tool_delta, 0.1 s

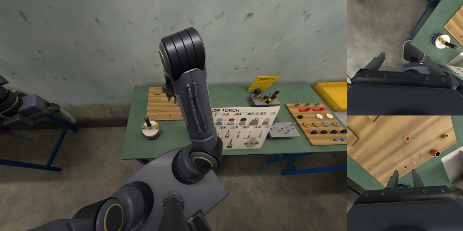R -7 607 480, 1 100 0, 88 -1 -47, 36. L -408 356 165, 0 100 0, 85 0 52, 110. Base. Head -32 59. Camera 765, 0 86 52, 100 0 0

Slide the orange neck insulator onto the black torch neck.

R552512537501500457500 L500500500500500500500 B500500500 E500500
